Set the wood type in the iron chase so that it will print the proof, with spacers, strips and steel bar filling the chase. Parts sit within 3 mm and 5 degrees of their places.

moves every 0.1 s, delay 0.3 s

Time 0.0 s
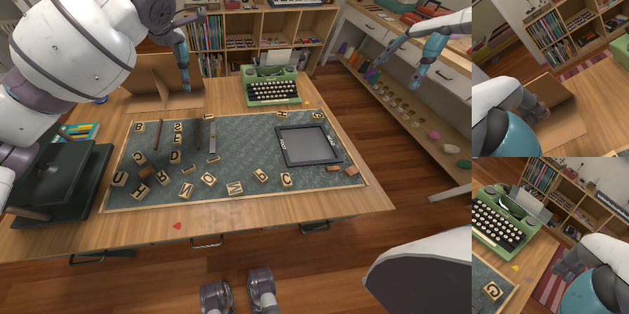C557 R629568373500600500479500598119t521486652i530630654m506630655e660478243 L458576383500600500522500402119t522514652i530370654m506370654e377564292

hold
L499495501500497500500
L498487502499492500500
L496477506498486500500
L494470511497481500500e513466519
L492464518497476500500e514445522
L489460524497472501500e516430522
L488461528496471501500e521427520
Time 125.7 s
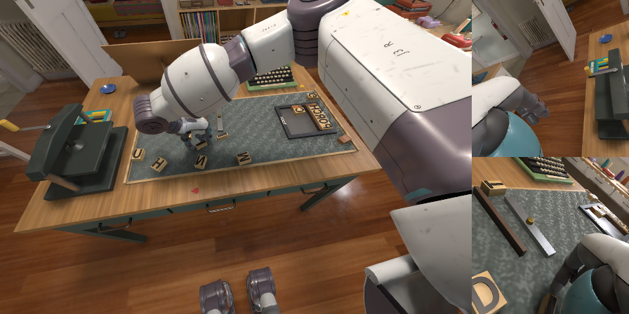C557 R463632354500600500582500557037t521518654i522598655m509554593e542530345 L351543254500600500566500425119t522514652i530370654m506370654e352551139

Rt500503500i500498500
Rt500506500i500495500
Ri500495500
Rt500505500i500494500
Rt500504500i501494500
Rt500499500i500498500
Rt500504499i500495499m500500499
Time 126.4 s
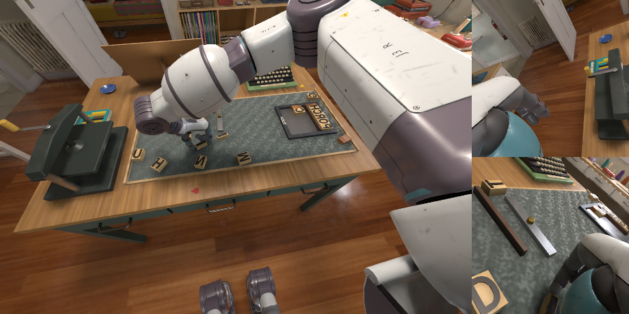C557 R463632354500600500582500557029t521524654i522593655m509554593e542530345 L351543254500600500566500425119t522514652i530370654m506370654e352551139

Rt501509498i501491498m500500496
Rt501513498i501488498
R500497500m500500496
R500492500t501513498i502488498m500500496e502493500
R500483500m500500496e501485499
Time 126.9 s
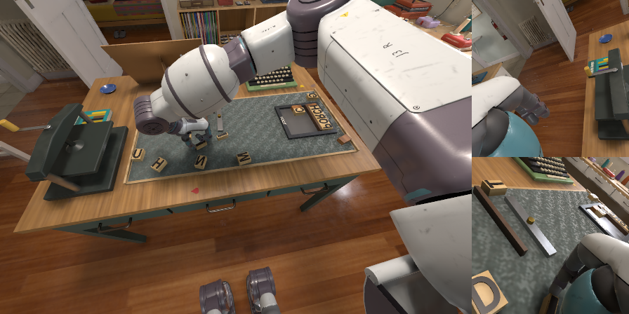C557 R463632354500600500582500557027t522525653i522590655m509554590e542530345 L351543254500600500566500425119t522514652i530370654m506370654e352551139

R502477500500499500500m500500496
R509477503500494500500
R520484507500487500500i501488498m500500496
R533486513500479500500
R544489516500472500500t501512498m500500496e563476498
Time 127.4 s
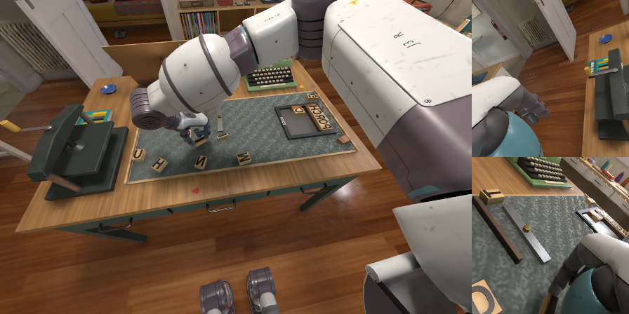C557 R465625355500600500580500560027t522525653i522590655m509554584e545524346 L351544254500600500566500425119t522514652i530370654m506370654e352551139

R554492520500466501500e579475492
R559496522500462501500m500501498e591476484 Le499502502
R561497523500460501500e598481476
R561500521499460500500e598493469
R559495523500461501500e598492460
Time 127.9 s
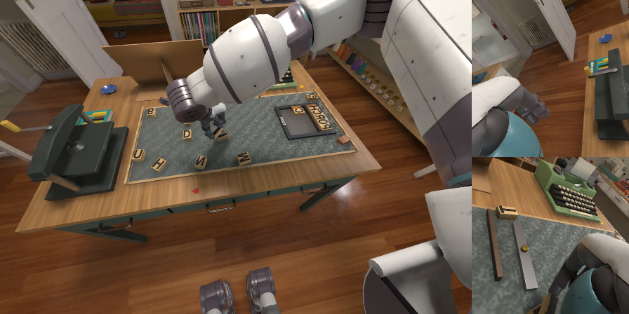C557 R487620364500600500541499591027t522525653i522590655m509555579e577513342 L351544255500600500566500425119t522514652i530370654m506370654e352551139

R559499522500462502500e592496454
R557501520500463502500e581501452
R553499520500465501500e565497455
R547500518499469501500e544494464
R537500516499477501500e528490474
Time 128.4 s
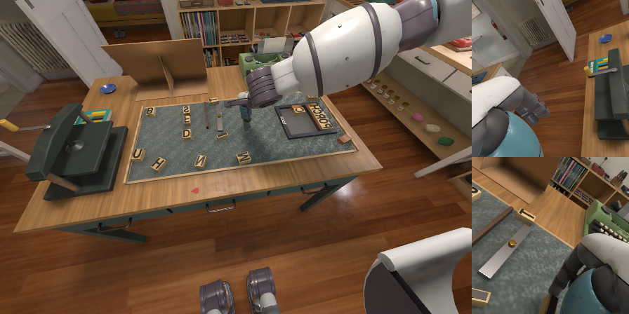C557 R516618374501600500474500596027t522525653i522590655m509555579e622508323 L351543254500600500566500425119t522514652i530370654m506370654e352551139

R528500513500482501500e513487484
R524501510500485501500e509489488
R523500510499485501500e509497490
R524500510499485500500e514507489
R523500510500485500500e514512490
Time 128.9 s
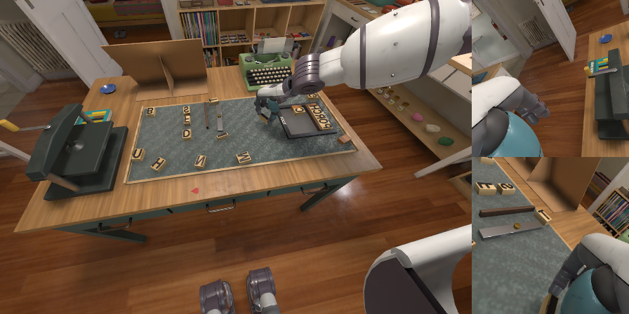C557 R535619380500600500437500578027t522525653i522590655m509555579e636504310 L351543254500600500566500425119t522514652i530370654m506370654e352551139

R522501509500486500500e517519489
R522501509500486500500e519527488
R522501508500485500500e519533488
R522501508500485500500e516534490
R525501510500483500500e513532491
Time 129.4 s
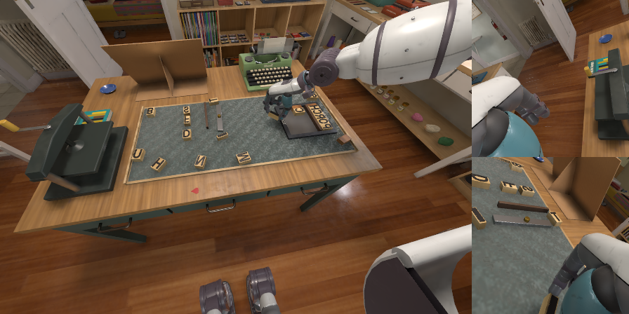C557 R546619385500600500419500559027t522525653i522590655m509555579e644512305 L351543254500600500566500425119t522514652i530370654m506370654e352551139

R532501513500479500500e509528495
R537503514499476500500
R539500516500474501500
R543504516500472500500
R543504517500471500500e486508517
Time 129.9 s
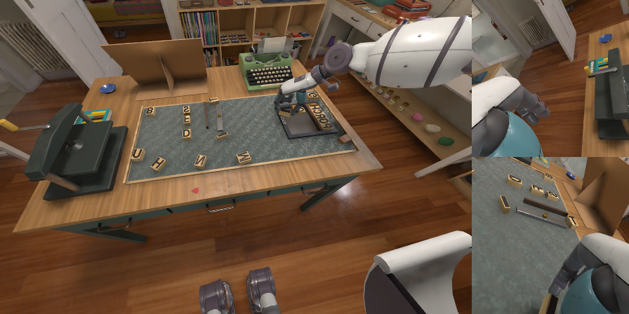C557 R561619390500600500404500530027t522525653i522590655m509555579e649527301 L351543254500600500566500425119t522514652i530370654m506370654e352551139

R535506515499476499500
R524508511499483499500
R513507505499491498500
hold
hold
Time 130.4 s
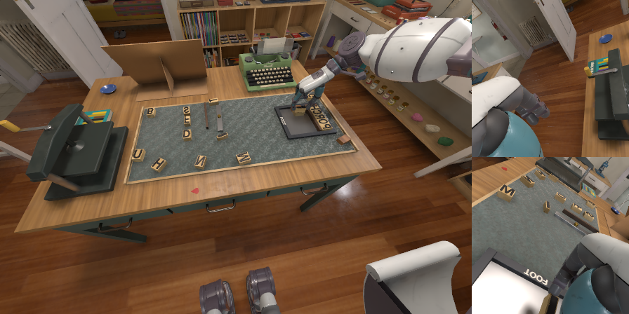C557 R579622397499600500401499488027t522525653i522590655m509555579e644532307 L351543254500600500566500425119t522514652i530370654m506370654e352551139

hold
R502504498
R504509497500501500500
R504515497
R502516499
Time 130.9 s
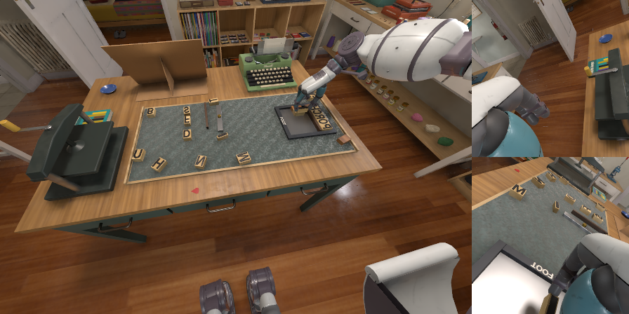C557 R581623397500600500401500485027t522525653i522590655m509555579e644533308 L351543254500600500566500425119t522514652i530370654m506370654e352551139

R500515501
R499513502
R499509503
R499506502
R500503501
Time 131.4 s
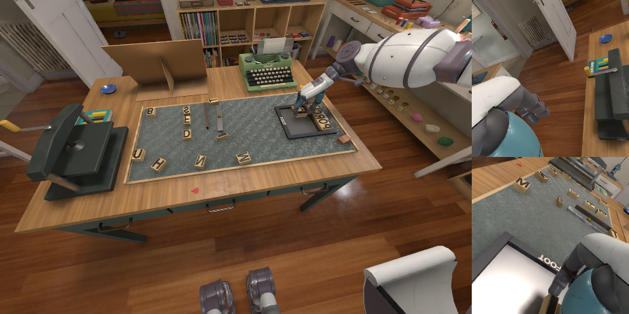C557 R582630397500600500401500486027t522525653i522590655m509555579e643536308 L351543254500600500566500425119t522514652i530370654m506370654e352551139

hold
hold
hold
Rt501506499i501494499
Rt499500500i500499500
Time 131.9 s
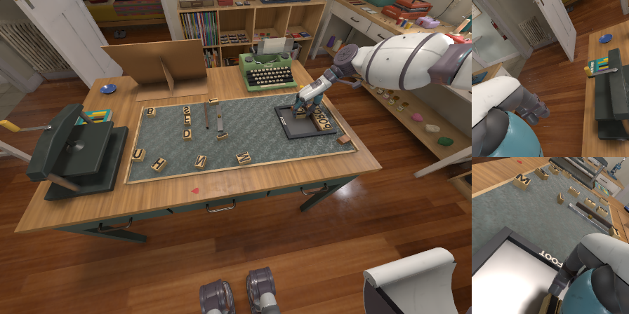C557 R582632398500600500401500486027t522525653i522590655m509555579e642537309 L351543254500600500566500425119t522514652i530370654m506370654e352551139

Rt500499500i500501500
hold
Rt500499500i500501500
Ri500501500
Rt500497500i499503500
hold
Ri500502500m500499502
Rm500499507
R500498500m500500507
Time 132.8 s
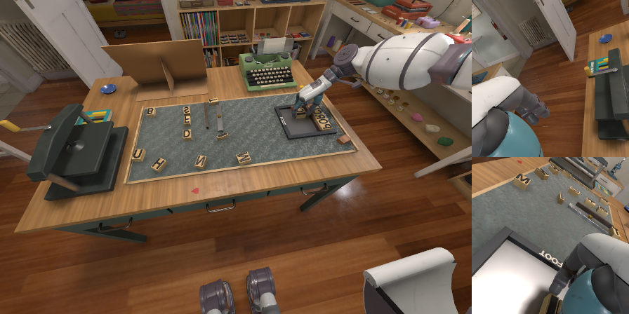C557 R582632398500600500401500486033t521521653i521594655m509555579e642537309 L351543254500600500566500425119t522514652i530370654m506370654e352551139

R500493500m500500507e500495501
R500487500e502492498
R500483500m500500504e502490498
R500485500m500500504e502494498
R500491500m500500504
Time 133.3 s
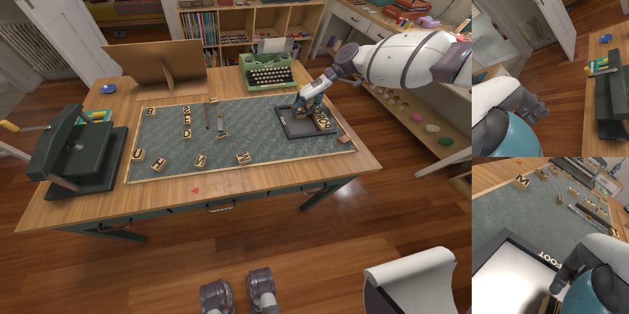C557 R582629397500600500401500486034t521520653i522595655m509554588e643535309 L351543254500600500566500425119t522514652i530370654m506370654e352551139

hold
hold
Rm500500501
R498500500t500502500i500498500
R490495501t500505500i500495500
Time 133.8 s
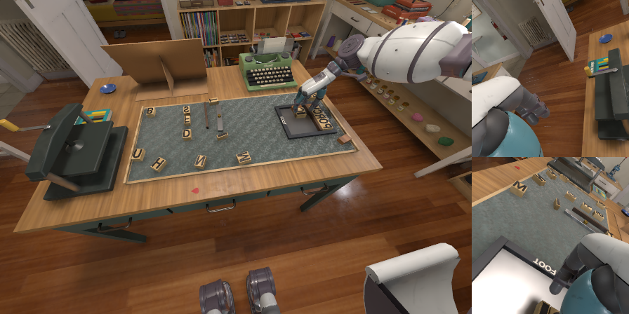C557 R582624397500600500401500486034t521520653i522595655m509554592e643533308 L351543254500600500566500425119t522514652i530370654m506370654e352551139

R479491502t500505500i500495500
R464490504500499500500t500505500i501495500
R452492505t500501500i500498500e482494517
R442494506500499500500t500505499i501494499m500500499e475491523
R436496507t500502500i500499500m499500500e471493525
R432498506500499500500t500503500i500496500m500500499e467497527
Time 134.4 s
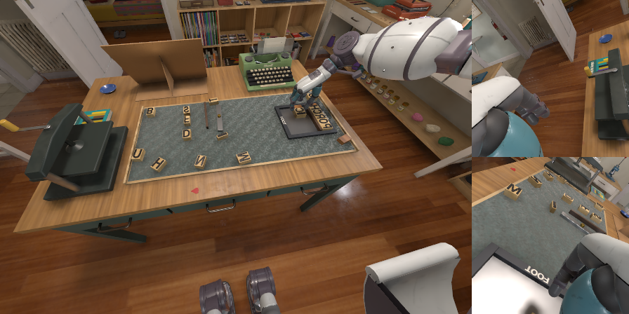C557 R571621399500600500401500485026t522526653i522590655m509554593e639532313 L351543254500600500566500425119t522514652i530370654m506370654e352551139

R432499506t500499500i500502500m500500501e465497526
R433498506501499500500e463498526
R433498506t500499500e461499525
R433500506501499501500e458501525
R432499507501499501500e455501524
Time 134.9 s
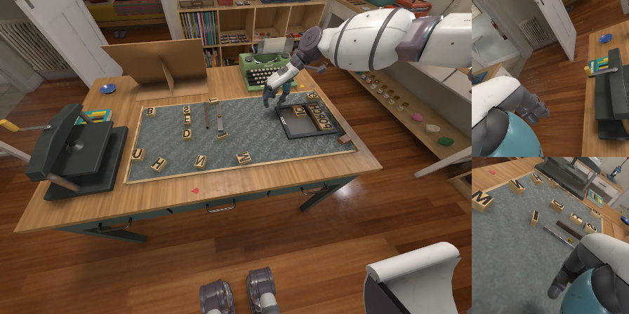C557 R538620402501600499401500484022t522528653i523587655m509554592e622529326 L351543254500600500566500425119t522514652i530370654m506370654e352551139

R433500506e452501523
R432500507500499500500e450503520
R433500507e446504520
R433503506501499500500e446506517
R433501507501499501500e444504514
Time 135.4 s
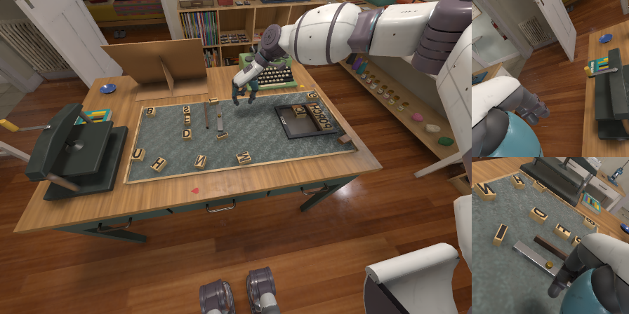C557 R504620406501600500402500482023t522528653i523588654m509554593e598530338 L351543254500600500566500425119t522514652i530370654m506370654e352551139

R433501506501499501500e442508512
R433502506501499501500e440511509
R434503506501499500500e438512505
R438503507501499500500e437512502
R446504506e446516498
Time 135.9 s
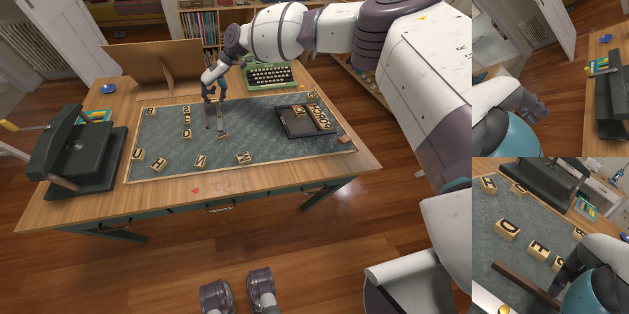C557 R470620409500600499402500480023t522528653i523588654m509554593e568533346 L351543254500600500566500425119t522514652i530370654m506370654e352551139

R458507504e457519497
R471508503e470517496
R485506502
R495502501
hold
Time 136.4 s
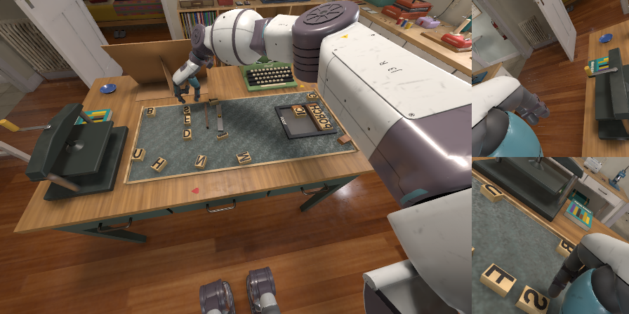C557 R442623412500600499402500479023t522528653i523589654m509554593e542542345 L351543254500600500566500425119t522514652i530370654m506370654e352551139

hold
hold
R501502495
R501503490500499500500
R502507487
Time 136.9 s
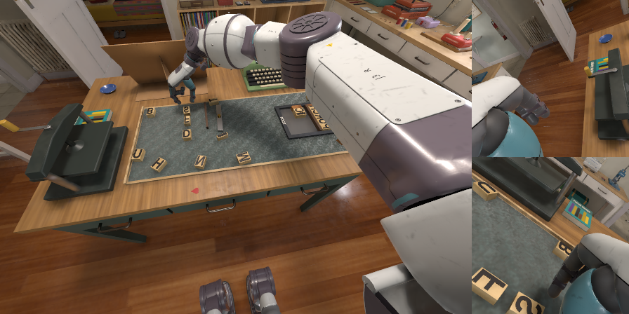C557 R440623413500600500402500479023t522528653i523588654m509554593e540543345 L351543254500600500566500425119t522514652i530370654m506370654e352551139

R502509488
R501513492
R500514497
R500514500
R500512500e498504499
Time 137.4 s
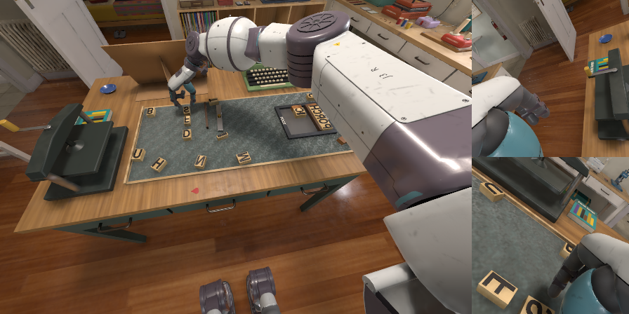C557 R440627408500600500402500478023t522528653i523588654m509554593e545543346 L351543254500600500566500425119t522514652i530370654m506370654e352551139

R500507500
hold
hold
hold
Rt500502500
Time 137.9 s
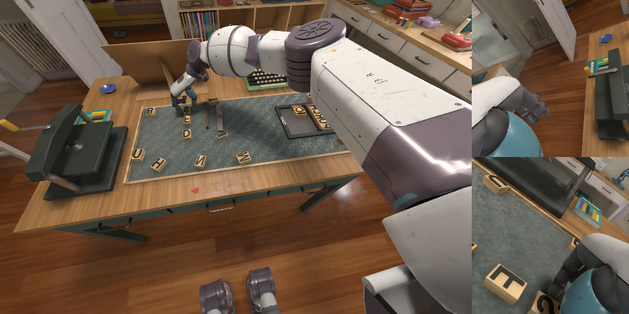C557 R441632407500600500402500478023t522528653i523588654m509554593e544545345 L351543254500600500566500425119t522514652i530370654m506370654e352551139

Rt500505500i500497500
hold
Rt500504500i500497500
Rt500504500i500497500
Ri500497500
Rt499503500i500496500
Rt499503500i500496500
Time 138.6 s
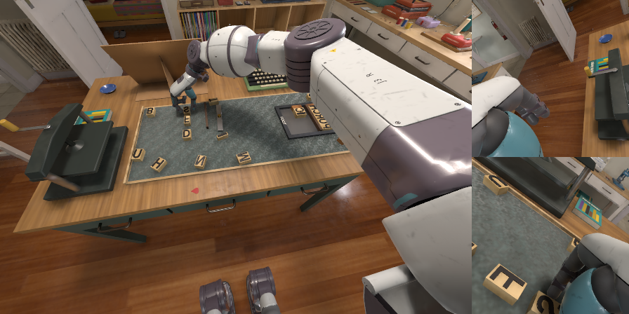C557 R441632407500600500402500478017t522533653i523586654m509554593e544545345 L351543254500600500566500425119t522514652i530370654m506370654e352551139

Rt500499500i500501500
Rt500503499i500497499m500500499
Rt501508498i501492498m500500496
Rt501511497i501489497
Ri501490498m500500496
R500497500t501510498m500500496
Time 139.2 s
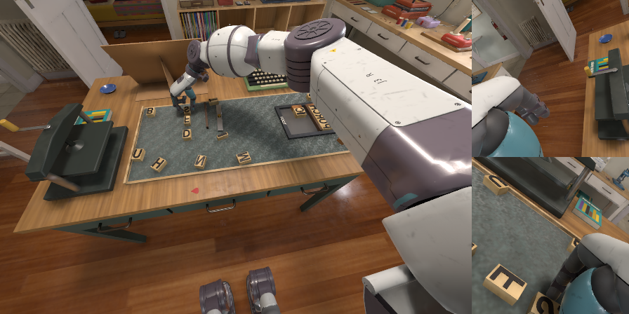C557 R441632407500600500402500478013t521535653i523583654m509554593e544545345 L351543254500600500566500425119t522514652i530370654m506370654e352551139

R500492500m500500496
R500483500m500500496
R502477500500501500500m500500496
R511477499500504500500
R522482497500507500500m500500496e534477502
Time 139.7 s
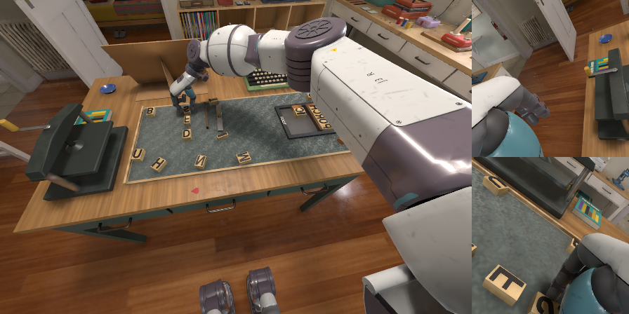C557 R441630407500600500402500478011t522537653i523582654m509554586e545544345 L351543254500600500566500425119t522514652i530370654m506370654e352551139

R537488495500511500500e551473500
R549489494500515501500e562470498
R560493492499519501500m500501498e570468493
R566495490499522500500e570466488
R568497490499522500500e566463483
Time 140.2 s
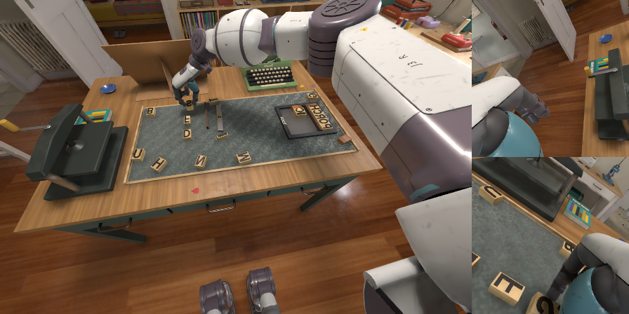C557 R451621406501600501401501490011t522537653i523582654m509554580e565532346 L351543254500600500566500425119t522514652i530370654m506370654e352551139

R568498490500522500500e559463480 Le500498500
R569500490499522500500e559473477
R569499490499522500500e562486474 Le499501502
R569498490499522500500e564499471
R568501490499522499500e566511467
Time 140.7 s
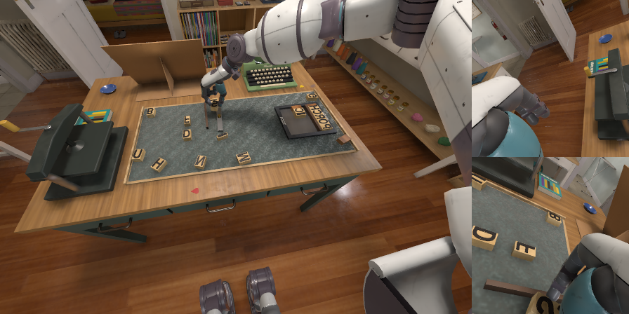C557 R484619401500600501404500528012t522537653i523582654m509555579e597514337 L351543254500600500566500425119t522514652i530370654m506370654e352550139

R567499491500522500500e567524463
R568501491500523499500e565528459
R569500491500523499500
R569500491500523499500
R568501491500522500500
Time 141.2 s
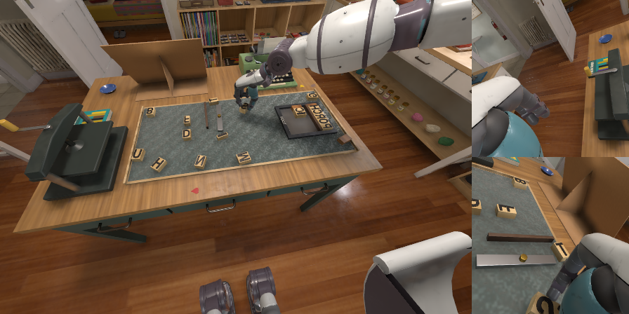C557 R519619395499600500422499562012t522537653i523582654m509555579e631521319 L351543254500600500566500425119t522514652i530370654m506370654e352551139

R568502491500522500500e541510456
R568503491499522499500e536508457
R567502491499522499500e531509457
R562504491499521499500e527511460
R554504493500518499500e521510465
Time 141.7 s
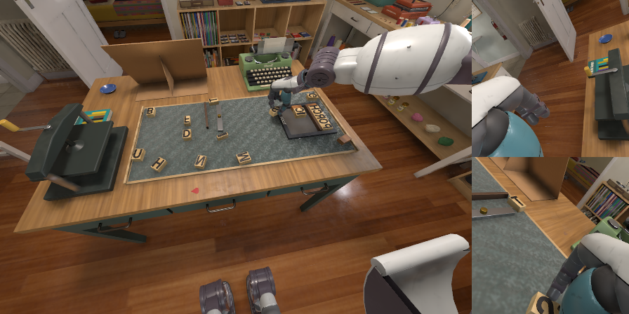C557 R558619390499600500456499590012t522537653i523582654m509555579e653527296 L351543254500600500566500425119t522514652i530370654m506370654e352551139

R542506495500514499500e514507476
R530507496500510499500
R516506498
R506503500500502499500
hold
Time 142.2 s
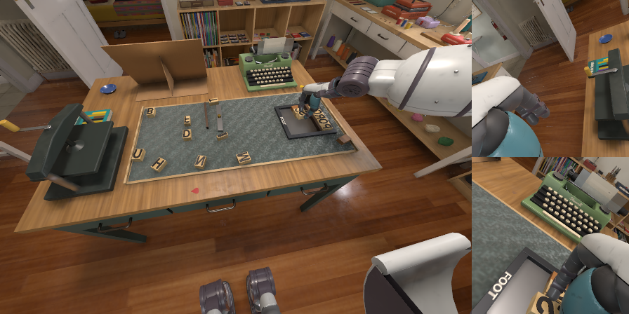C557 R582621387499600500482500598012t522537653i523582654m509555579e663532280 L351543254500600500566500425119t522514652i530370654m506370654e352551139

R499500500
hold
hold
R498503499500501500500
R496508499
